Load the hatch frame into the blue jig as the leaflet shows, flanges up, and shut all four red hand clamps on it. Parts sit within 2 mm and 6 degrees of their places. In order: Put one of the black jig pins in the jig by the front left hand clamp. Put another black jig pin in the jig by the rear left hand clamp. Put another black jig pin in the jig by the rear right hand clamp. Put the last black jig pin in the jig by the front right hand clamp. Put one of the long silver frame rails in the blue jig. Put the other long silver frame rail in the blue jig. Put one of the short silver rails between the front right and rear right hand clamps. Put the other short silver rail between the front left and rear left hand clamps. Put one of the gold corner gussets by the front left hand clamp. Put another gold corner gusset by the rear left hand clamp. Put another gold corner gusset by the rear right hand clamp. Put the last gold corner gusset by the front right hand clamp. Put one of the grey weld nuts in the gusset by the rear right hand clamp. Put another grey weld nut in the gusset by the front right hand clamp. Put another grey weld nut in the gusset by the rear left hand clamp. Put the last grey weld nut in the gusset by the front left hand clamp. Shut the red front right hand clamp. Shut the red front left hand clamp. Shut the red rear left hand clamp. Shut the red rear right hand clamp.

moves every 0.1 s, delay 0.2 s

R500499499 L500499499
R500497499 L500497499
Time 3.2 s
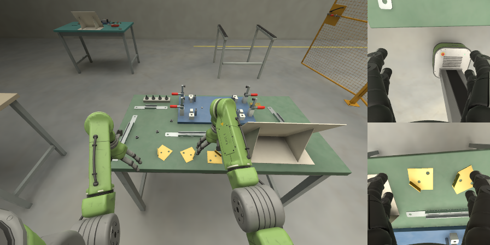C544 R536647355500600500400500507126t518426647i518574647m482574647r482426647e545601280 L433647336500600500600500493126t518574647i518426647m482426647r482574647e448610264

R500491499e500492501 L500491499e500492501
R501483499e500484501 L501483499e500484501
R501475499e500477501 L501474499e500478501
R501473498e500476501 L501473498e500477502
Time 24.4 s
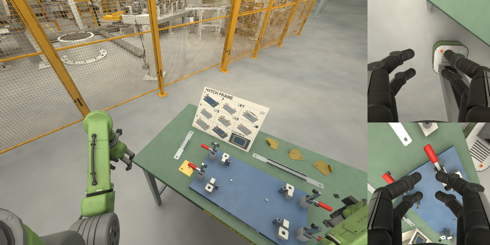C544 R632650281500600501411500455021t518481647i518519646m482519646r482481646e567613247 L433645336500600500600500493046t518531647i518469647m482469647r482531647e448609265

R515545469
R509547480
R504543489
R502536494
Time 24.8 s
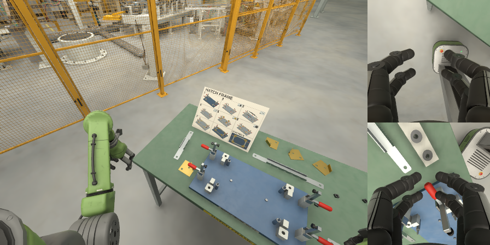C544 R641666262499600500411499455022t518481647i518519646m482519646r482481646e569620244 L433645336500600500600500493046t518531647i518469647m482469647r482531647e447609265

R501525498
R500516499
R499507500
R499502499
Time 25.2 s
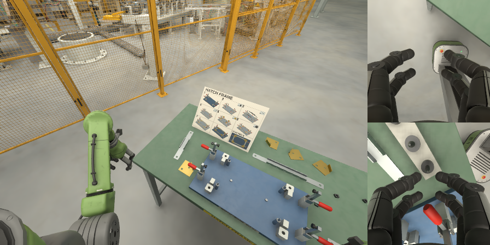C544 R642680260500600500411500455022t518481647i518519646m482519646r482481646e568627243 L433645336500600500600500493046t518531647i518469647m482469647r482531647e447609265

R499500499
hold
hold
hold
hold
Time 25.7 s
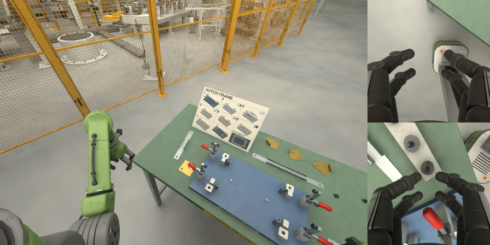C544 R642681260500600500411500455022t518481647i518519646m482519646r482481646e567628243 L433645336500600500600500493046t518531647i518469647m482469647r482531647e447609265

hold
R499499499
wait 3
R501505499
R502511499
R501514499
R501513499
R500510499
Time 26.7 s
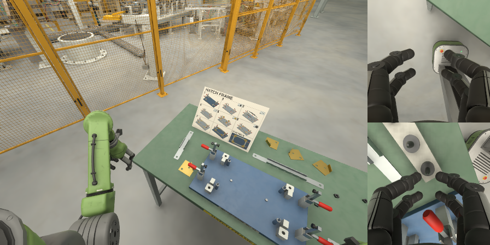C544 R642683260500600500411500455022t518481647i518519646m482519646r482481646e568629243 L433645336500600500600500493046t518531647i518469647m482469647r482531647e448609265

R499507499
R499503499
hold
hold
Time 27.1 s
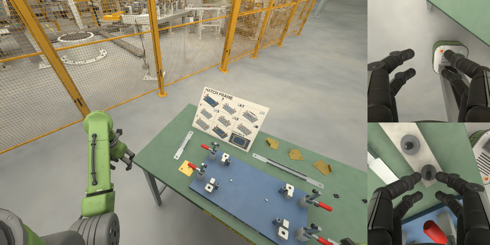C544 R642688260500600500411500455022t518481647i518519646m482519646r482481646e568630243 L433645336500600500600500493046t518531647i518469647m482469647r482531647e447609265

Rt500503500i500498500m500498500r500502500
Rt500505500i500496500m500496500r500504500
Rt500505500
Rt500505500i500496500m500496500r500504500
Rt500505500i500496500m500496500r500504500
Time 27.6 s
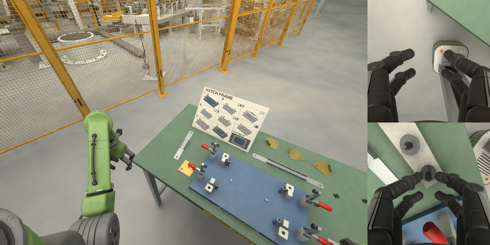C544 R642688260500600500411500455017t518484647i518517646m482517646r482483646e567630243 L433645336500600500600500493046t518531647i518469647m482469647r482531647e447609265

Rt500505500i500496500m500496500r500504500
Rt500505500i500496500m500496500r500504500
Rt500500499i500501500m500496500r500504500
Rt500499499m500496500r500504500
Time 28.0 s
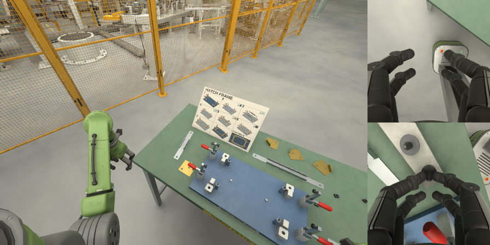C544 R642688260500600500411500455008t518489647i518513647m482512646r482488646e567630243 L433645336500600500600500493046t518531647i518469647m482469647r482531647e447609265

Rm500496500r500504500
Rm500495500r500505500
Rt500502499i500497499m500498499r500502499
Rt500506498i500491497m500493497r500507497
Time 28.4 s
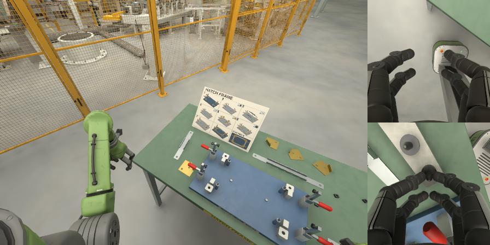C544 R642688260500600500411500455009t518489647i518514647m482508646r482492646e567630243 L433645336500600500600500493046t518531647i518469647m482469647r482531647e447609265

Rt500510496i500486494m500488493r500512493
R500498499t500510496i500485494m500487493r500513493
R500491499t500510496
R500483499500499500500
